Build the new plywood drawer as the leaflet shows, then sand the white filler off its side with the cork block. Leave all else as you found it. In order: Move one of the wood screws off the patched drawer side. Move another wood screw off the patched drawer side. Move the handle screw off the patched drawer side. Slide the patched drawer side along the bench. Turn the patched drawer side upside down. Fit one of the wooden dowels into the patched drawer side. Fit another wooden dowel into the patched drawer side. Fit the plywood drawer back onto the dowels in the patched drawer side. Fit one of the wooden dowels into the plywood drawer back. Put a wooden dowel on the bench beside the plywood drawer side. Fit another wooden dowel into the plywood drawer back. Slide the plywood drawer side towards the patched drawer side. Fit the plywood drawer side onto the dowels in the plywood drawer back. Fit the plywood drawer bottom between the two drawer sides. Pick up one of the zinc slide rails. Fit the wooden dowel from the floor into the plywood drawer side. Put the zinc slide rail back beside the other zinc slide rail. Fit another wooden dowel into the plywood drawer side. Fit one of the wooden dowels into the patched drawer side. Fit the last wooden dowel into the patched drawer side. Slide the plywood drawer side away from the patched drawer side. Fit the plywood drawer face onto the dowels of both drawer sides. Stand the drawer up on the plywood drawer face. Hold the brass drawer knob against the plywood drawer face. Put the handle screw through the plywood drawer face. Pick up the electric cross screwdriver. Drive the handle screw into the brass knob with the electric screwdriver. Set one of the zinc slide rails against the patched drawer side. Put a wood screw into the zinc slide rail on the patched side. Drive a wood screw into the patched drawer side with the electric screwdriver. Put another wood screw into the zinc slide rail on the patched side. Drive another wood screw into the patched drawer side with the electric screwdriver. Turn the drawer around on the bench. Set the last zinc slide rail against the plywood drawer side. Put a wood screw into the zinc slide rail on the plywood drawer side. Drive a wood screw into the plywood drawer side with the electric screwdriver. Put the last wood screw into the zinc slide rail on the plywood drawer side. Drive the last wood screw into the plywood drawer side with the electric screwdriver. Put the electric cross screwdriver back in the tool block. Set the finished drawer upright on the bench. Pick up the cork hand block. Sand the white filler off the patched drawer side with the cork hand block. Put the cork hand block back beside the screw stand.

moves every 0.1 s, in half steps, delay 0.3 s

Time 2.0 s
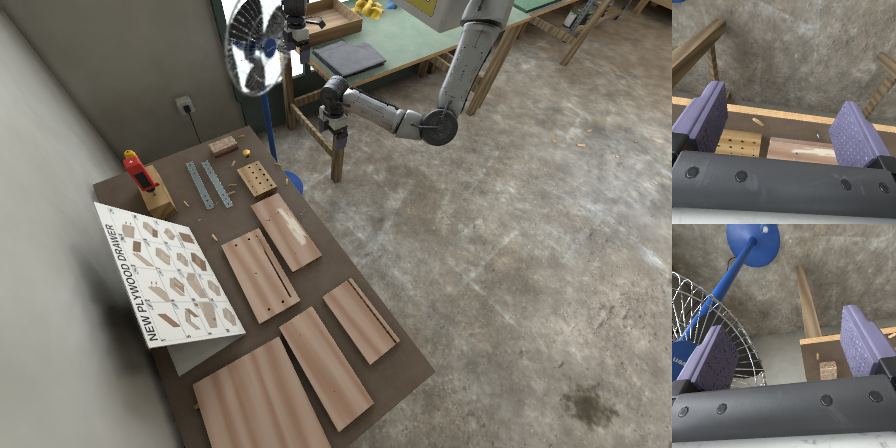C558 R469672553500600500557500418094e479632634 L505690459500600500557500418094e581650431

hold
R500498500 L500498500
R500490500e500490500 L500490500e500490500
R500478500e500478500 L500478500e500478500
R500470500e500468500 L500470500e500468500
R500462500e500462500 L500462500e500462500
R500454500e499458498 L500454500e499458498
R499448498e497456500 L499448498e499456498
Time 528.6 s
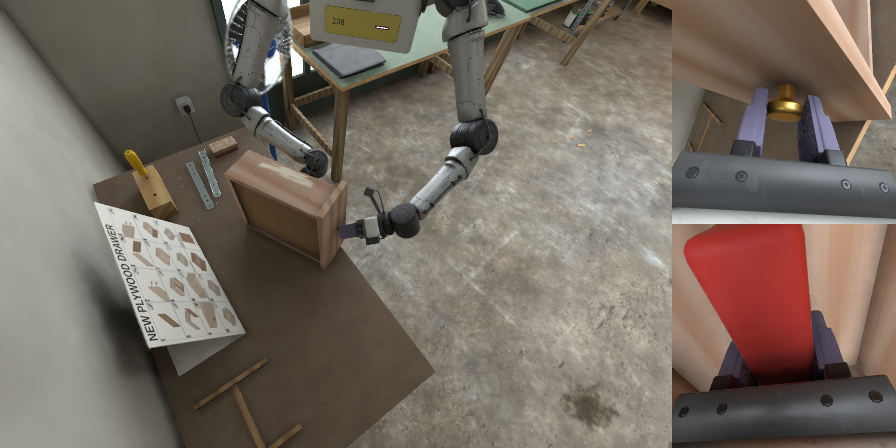C558 R472695383456526414517596521042e429662469 L513693365409541501535576555030e607651424

R510496497
hold
hold
hold
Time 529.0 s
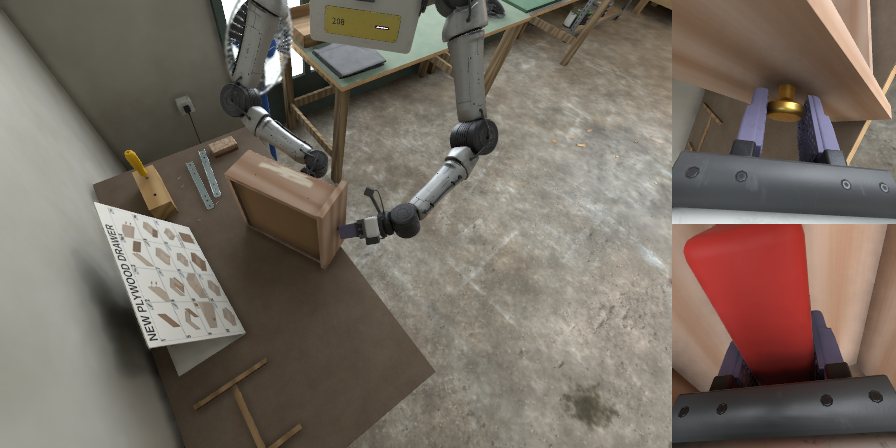C558 R472695383456526414517596521042e429662469 L513693365409541502535576555030e607651424

hold
R510498497
hold
hold
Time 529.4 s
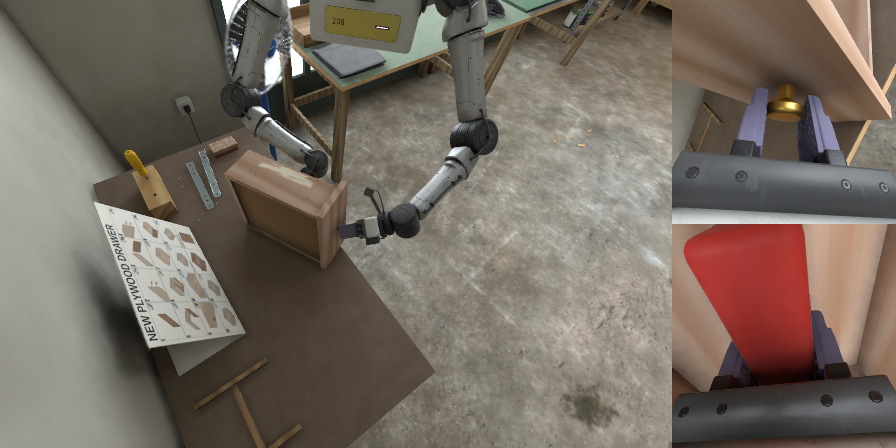C558 R473695383456526414517596521042e429662469 L513693365409541502535576555030e607651424

R510496497
hold
hold
hold
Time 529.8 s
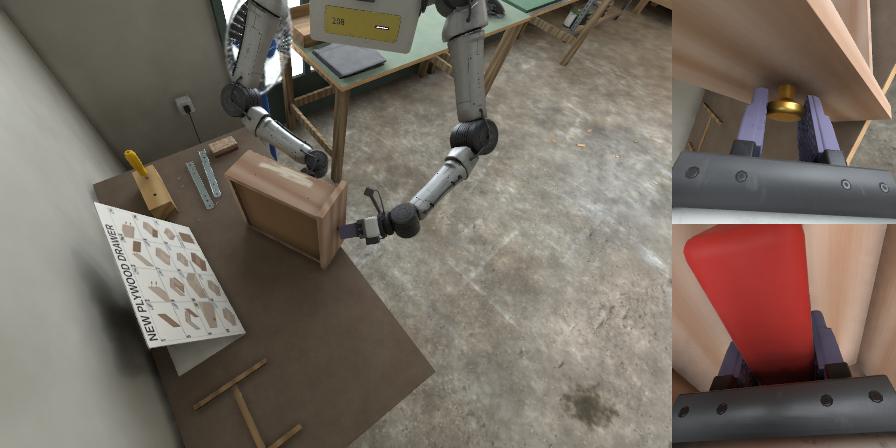C558 R473695382456526414517596520042e429662469 L513693365409541501535576555030e607651424

hold
hold
R510496497
hold
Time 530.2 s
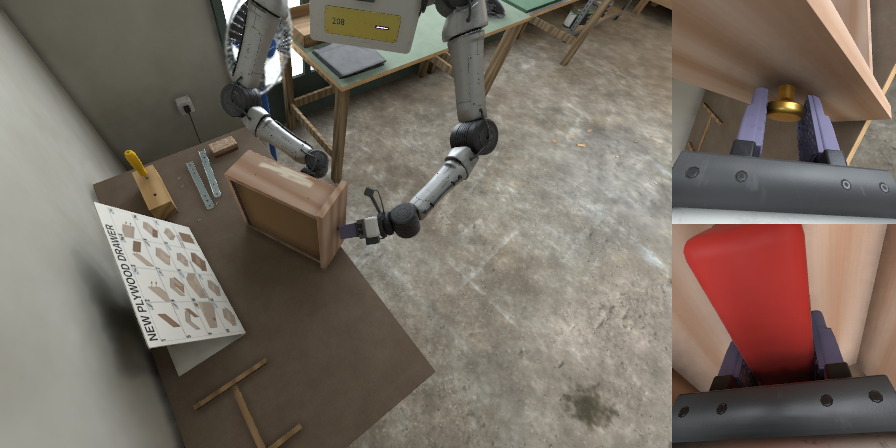C558 R473695382456526414517596521042e429662469 L513693365409541501535576555030e607651424

hold
hold
hold
hold
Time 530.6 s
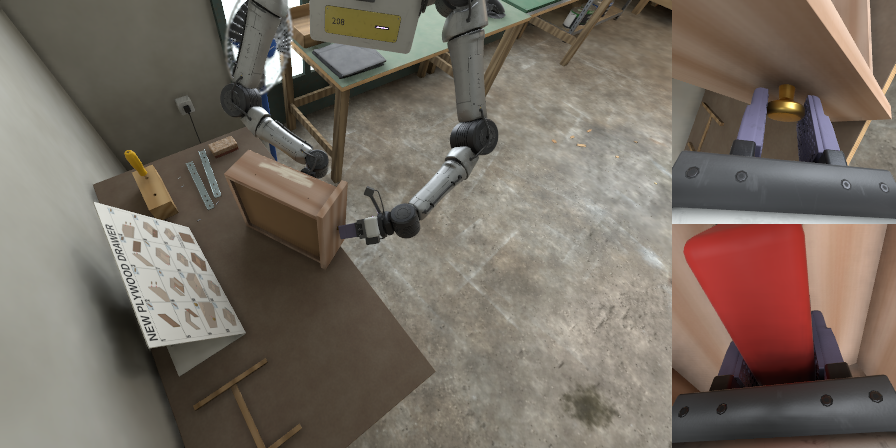C558 R473695382456526414517596521042e429662469 L513693365409541502535576555030e607651424

hold
hold
hold
hold
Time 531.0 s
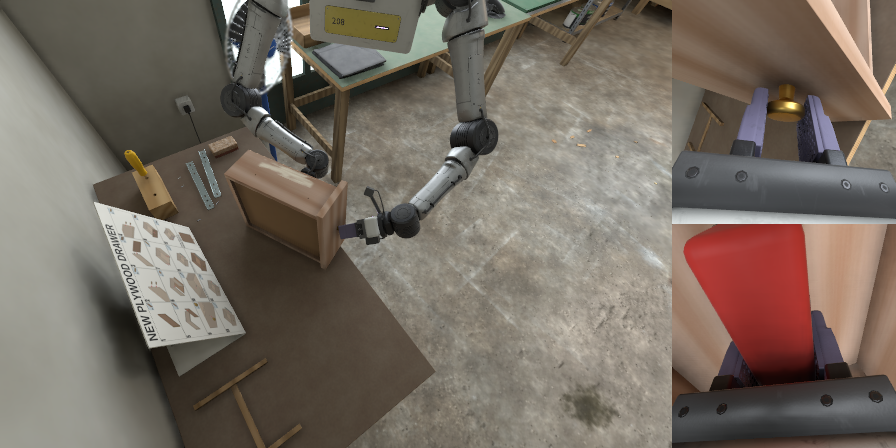C558 R473695382456526414517596521042e429662469 L513693365409541502535576555030e607651424

hold
hold
hold
hold
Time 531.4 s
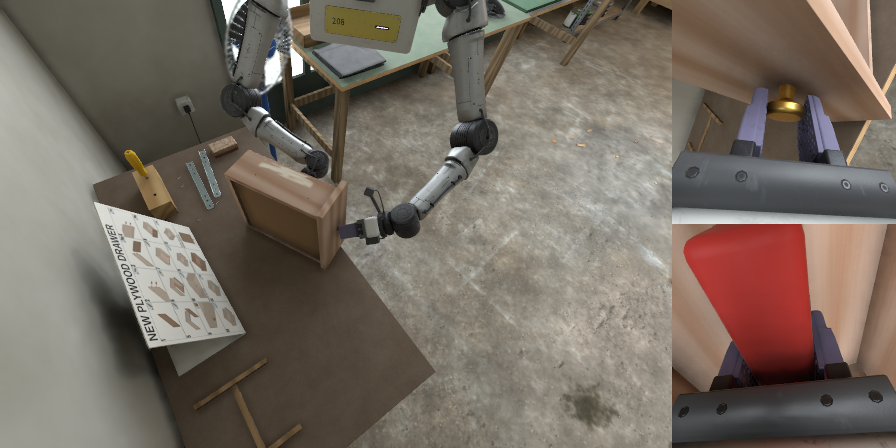C558 R473695382456526414517596521042e430662469 L513693365409541502535576555030e607651424

hold
hold
hold
hold
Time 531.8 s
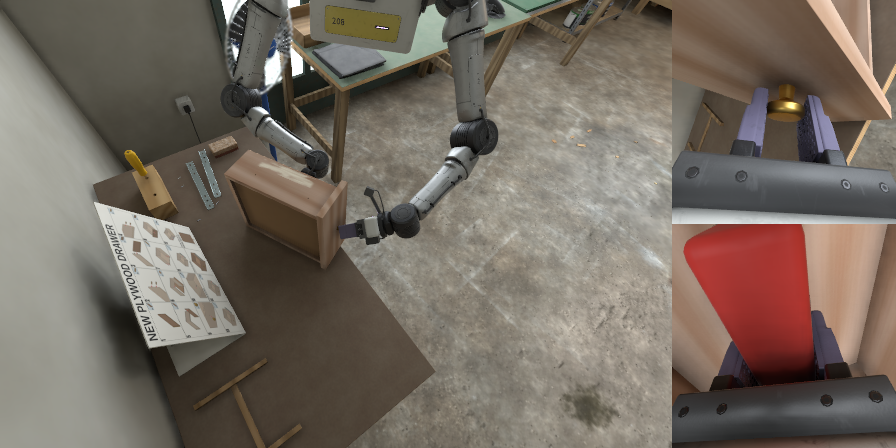C558 R473695382456526414517596521042e430662469 L513693365409541502535576555030e607651424

hold
hold
hold
hold
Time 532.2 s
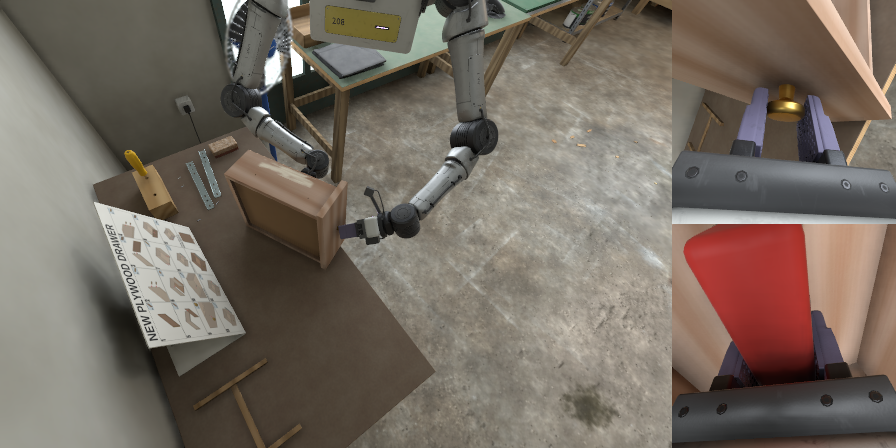C558 R473695382456526414517596521042e430662469 L513693365409541502535576555030e607651424

hold
hold
hold
hold
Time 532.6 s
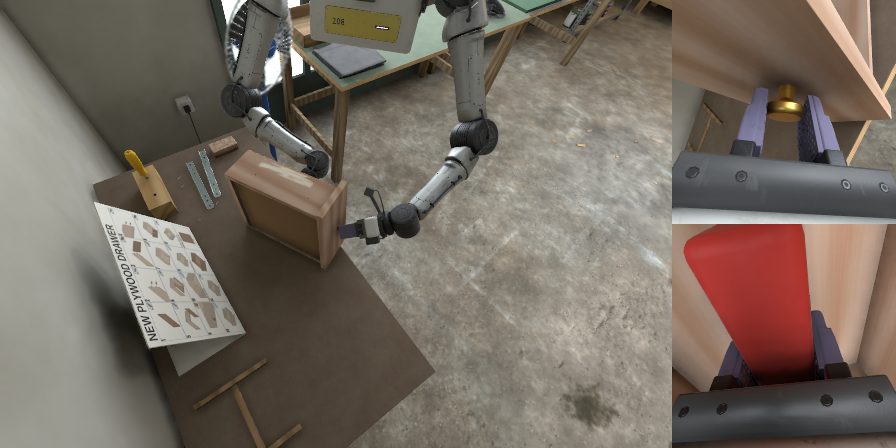C558 R473695382456526414517596521042e430662469 L513693365409541502535576555030e607651424

R508498497
hold
hold
hold
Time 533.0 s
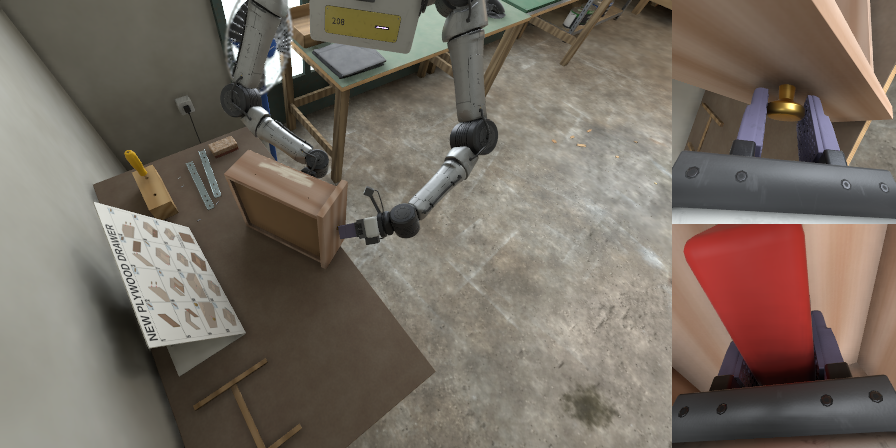C558 R473695382456526414517596521042e429662469 L513693365409541502535576555030e607651424

hold
R508498497
hold
hold
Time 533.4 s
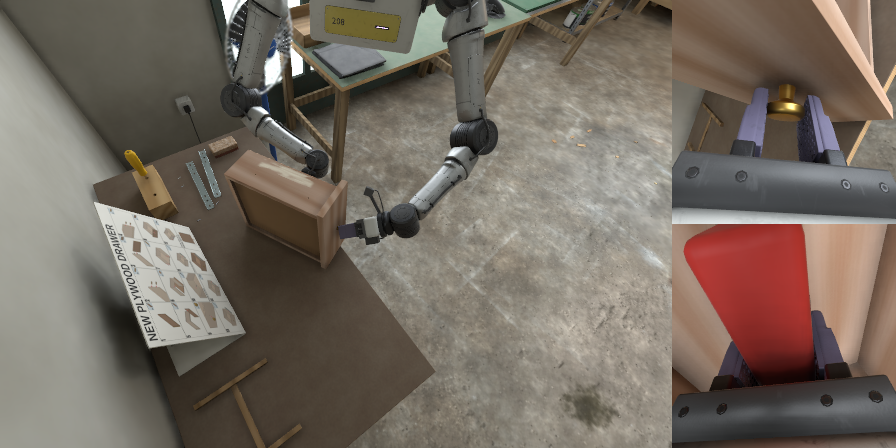C558 R473695382456526414517596520042e429662469 L513693365409541502535576555030e607651424

hold
hold
R510498497
hold
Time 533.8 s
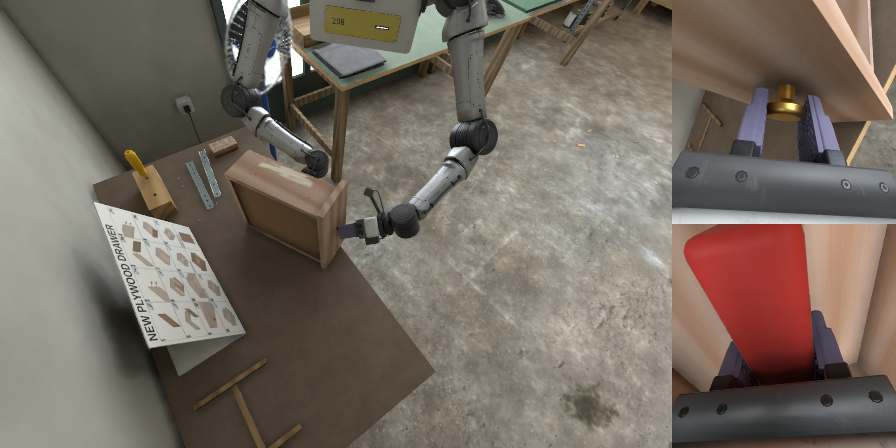C558 R473695382456526414517596520042e429662469 L513693365409541502535576555030e606651424

hold
hold
hold
hold
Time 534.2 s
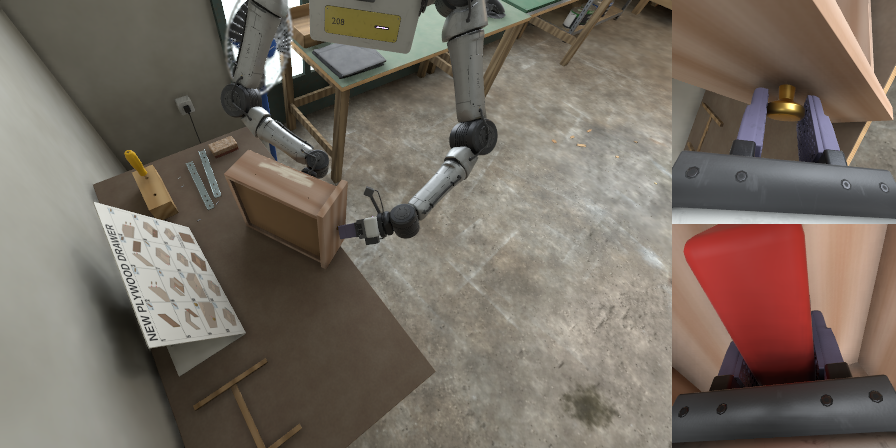C558 R473695382456526414517596520042e430662469 L513693365408540501534576555030e607651424

hold
hold
hold
hold
